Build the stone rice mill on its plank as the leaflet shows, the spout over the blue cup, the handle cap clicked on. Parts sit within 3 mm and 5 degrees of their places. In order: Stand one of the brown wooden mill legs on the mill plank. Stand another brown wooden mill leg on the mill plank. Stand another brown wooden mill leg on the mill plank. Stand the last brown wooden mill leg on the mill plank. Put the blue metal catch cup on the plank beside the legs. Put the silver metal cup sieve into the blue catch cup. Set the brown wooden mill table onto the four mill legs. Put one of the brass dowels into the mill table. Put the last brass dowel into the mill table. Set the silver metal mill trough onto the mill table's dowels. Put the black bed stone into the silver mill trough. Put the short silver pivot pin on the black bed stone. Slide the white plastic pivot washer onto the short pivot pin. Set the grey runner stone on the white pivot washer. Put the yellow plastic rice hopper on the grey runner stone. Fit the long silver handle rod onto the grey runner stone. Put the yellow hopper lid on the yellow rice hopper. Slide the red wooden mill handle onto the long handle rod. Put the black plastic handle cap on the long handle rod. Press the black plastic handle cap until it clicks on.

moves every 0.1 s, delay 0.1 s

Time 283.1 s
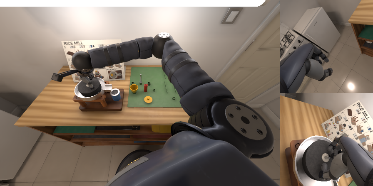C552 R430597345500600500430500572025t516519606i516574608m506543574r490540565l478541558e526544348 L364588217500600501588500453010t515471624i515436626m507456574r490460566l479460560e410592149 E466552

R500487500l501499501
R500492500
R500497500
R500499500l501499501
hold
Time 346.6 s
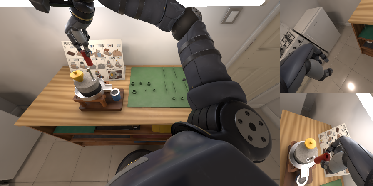C552 R443550345500600499414501551008t515531624i515564625m507544563r490542556l478541551e540526347 L364588217500600501588500453010t515471624i515436626m507456574r490460566l479460560e410591149 E466552

R493508498
hold
hold
hold
hold
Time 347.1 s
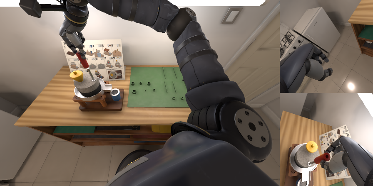C552 R441552345500600499414500551008t515531624i515564625m507544563r490542556l478541551e538527347 L364588217500600501588500453010t515471624i515436626m507456574r490460566l479460560e410591149 E466552

R501501500
R502502499501500500500
R502503499501500501500
R502503498501500501500
R502504499
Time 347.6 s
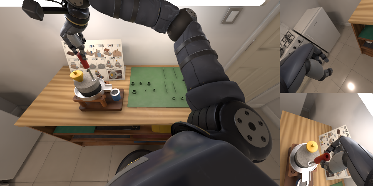C552 R442553344499600501414499551008t515531624i515564625m507544563r490542556l478541551e540527348 L364588217500600501588500453010t515471624i515436626m507456574r490460566l479460560e410591149 E466552

R501504501
R500505502
R500505501
R500505500
hold
